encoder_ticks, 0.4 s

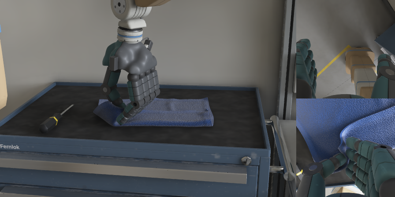R joints -30 79 109 74 -59 162, 279 -554 43, 10 4 -99, -88 -47 -11, 0, tips 0 -12 177, 43 11 182, 14 11 182, -14 11 182, -43 11 182. L joints 49 13 56 15 -104 97, 652 241 98, 0 0 -100, 0 -100 0, 156, tips 0 97 180, 43 -93 183, 14 -93 183, -14 -93 183, -43 -93 183. Torso joints 728. Camera -586 -41 407, 79 -53 -32, -56 -82 -3
1706,2948,3283,2889,1371,3886,0,0,-12,177,43,11,182,14,11,182,-14,11,182,-43,11,182,2610,2196,2691,2217,861,3153,156,0,97,180,43,-93,183,14,-93,183,-14,-93,183,-43,-93,183,728

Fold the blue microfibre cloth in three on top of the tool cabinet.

1783,2873,3275,2816,1224,3905,0,0,9,166,43,3,179,14,3,179,-14,3,179,-43,3,179,2610,2196,2689,2217,862,3153,156,0,97,180,43,-93,183,14,-93,183,-14,-93,183,-43,-93,183,728
